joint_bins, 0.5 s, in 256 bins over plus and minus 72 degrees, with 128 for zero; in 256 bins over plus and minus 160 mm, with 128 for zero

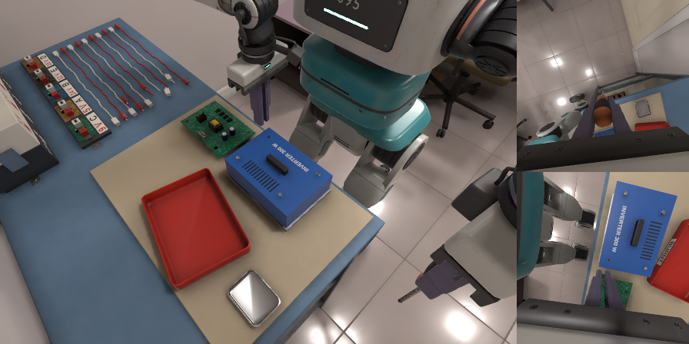R joints 98 31 -90 132 97 -88 6, 289 -85 115, 0 0 -100, 100 7 0, 8. L joints 142 63 -125 102 114 -99 114, 406 362 253, -1 0 -100, 98 -18 -1, 29. Torso joints 319. Base. Camera 615 302 614, -35 -45 -82, -74 67 -5

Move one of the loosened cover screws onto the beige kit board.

114 132 111 131 103 139 133 0 128 128 128 128 128 128 128 0 128 128 128 128
